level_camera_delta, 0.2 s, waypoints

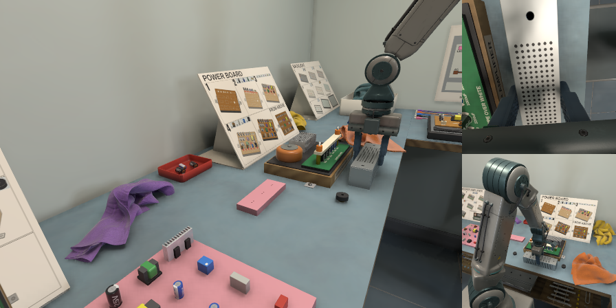R 354 264 646, 0 100 0, 81 0 -58, 48. Base. Camera 1105, -1 35 94, 100 4 0

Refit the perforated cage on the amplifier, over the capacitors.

R500487500500500500492 B500500500
